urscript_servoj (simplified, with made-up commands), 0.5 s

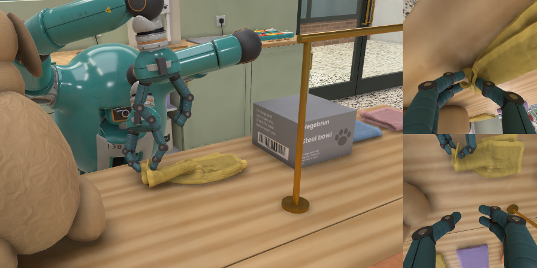R joints 145 40 -88 56 115 -97 -36, 603 -32 200, 9 9 -99, 9 99 10, 31, tips 0 -25 145, 12 24 146, -12 24 146. L joints 133 45 -85 122 -105 77 160, 459 -40 37, 47 -17 -87, 61 77 18, 18, tips 0 18 144, 12 -17 145, -12 -18 146. Torso joints 363. Camera 1281 -290 463, -83 41 -38, 45 89 -3
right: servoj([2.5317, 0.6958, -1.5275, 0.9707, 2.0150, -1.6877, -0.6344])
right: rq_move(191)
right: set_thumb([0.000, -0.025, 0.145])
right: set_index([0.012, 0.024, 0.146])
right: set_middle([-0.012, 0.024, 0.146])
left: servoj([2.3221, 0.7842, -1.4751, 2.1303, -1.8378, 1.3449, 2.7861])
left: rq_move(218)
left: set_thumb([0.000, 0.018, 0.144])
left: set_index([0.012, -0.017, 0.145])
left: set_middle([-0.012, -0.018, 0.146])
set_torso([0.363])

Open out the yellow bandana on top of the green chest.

left: servoj([2.3445, 0.7887, -1.4534, 2.1183, -1.7682, 1.3593, 2.7169])
left: rq_move(209)
left: set_thumb([0.000, 0.022, 0.145])
left: set_index([0.012, -0.020, 0.146])
left: set_middle([-0.012, -0.021, 0.146])
